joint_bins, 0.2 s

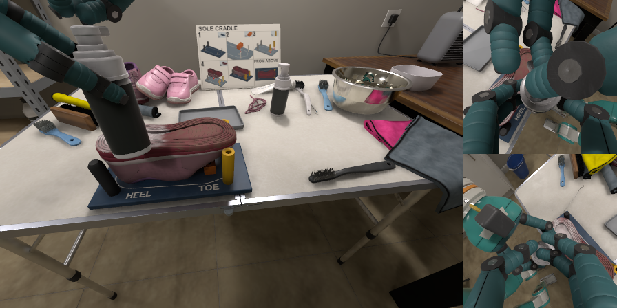R joints 115 45 -86 109 -79 43 -59, 418 110 290, 3 58 -81, 83 -47 -30, 0, tips 0 -11 145, 12 10 147, -12 1 142. L joints 36 41 -8 130 -106 88 -93, 399 105 218, 18 -66 -73, -88 -44 18, 26, tips 0 22 145, 12 -20 145, -12 -23 146. Torso joints 446. Base. Head -6 41. Camera 189 -9 294, 75 -8 -66, -10 -99 0

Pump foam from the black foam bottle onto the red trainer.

135 131 135 122 143 137 119 16 128 128 128 128 128 128 128 131 129 130 128 128 126 128 128 127 23 128 128 128 128 128 128 128 128 128 128 128 128 128 128 128
